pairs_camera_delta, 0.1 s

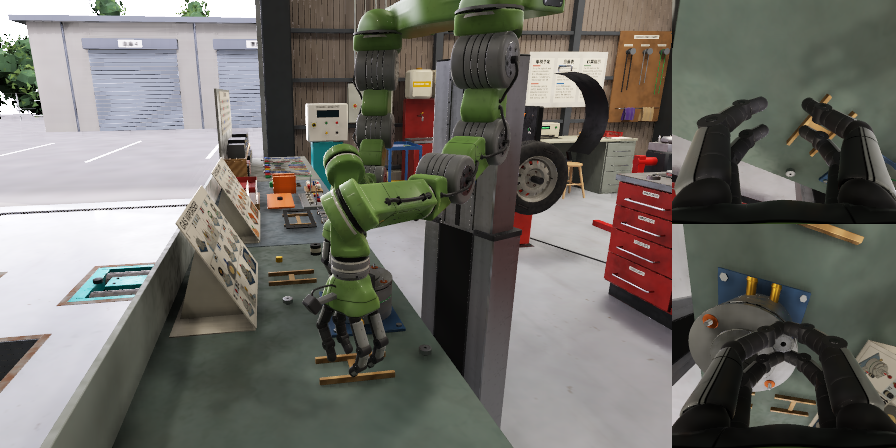R 20 120 1026, 1 96 28, -91 13 -40, 0, tips 19 -5 147, 18 5 146, -18 5 145, -18 -6 144. L 25 220 752, 2 96 28, -65 -20 74, 37, tips 19 27 146, 18 -26 147, -18 -26 147, -18 27 146. Base. Camera 519, -1 -96 -28

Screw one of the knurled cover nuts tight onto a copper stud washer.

R: position x=+1 y=+0 z=+0 rotation rx=-0.3 ry=+1.1 rz=+0.5 thumb thumb_x=+0 thumb_y=+14 thumb_z=-7 index index_x=+0 index_y=-20 index_z=-11 middle middle_x=+0 middle_y=-16 middle_z=-8 ring ring_x=+0 ring_y=+14 ring_z=-7 | L: position x=+0 y=+0 z=+0 grip=+1 thumb thumb_x=+0 thumb_y=+0 thumb_z=+0 index index_x=+0 index_y=-1 index_z=+0 middle middle_x=+0 middle_y=+0 middle_z=+0 ring ring_x=+0 ring_y=+0 ring_z=+0
